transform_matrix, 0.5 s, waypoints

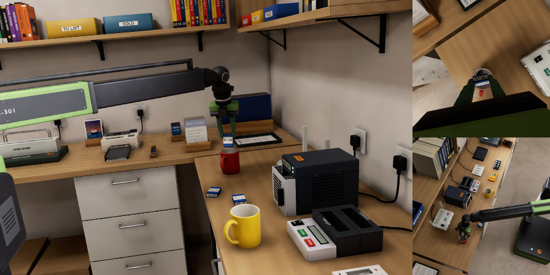R 546 -804 167, 23 -9 -97, -34 -94 1, 39. Camera -847 -584 539, 96 -9 -26, -12 -99 -9
matrix: 0.912 -0.342 0.227 0.546 -0.330 -0.940 -0.088 -0.804 0.243 0.005 -0.970 0.167; gripper: 0.039

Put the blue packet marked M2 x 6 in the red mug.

matrix: 0.912 -0.341 0.226 0.545 -0.330 -0.940 -0.088 -0.804 0.242 0.005 -0.970 0.118; gripper: 0.035
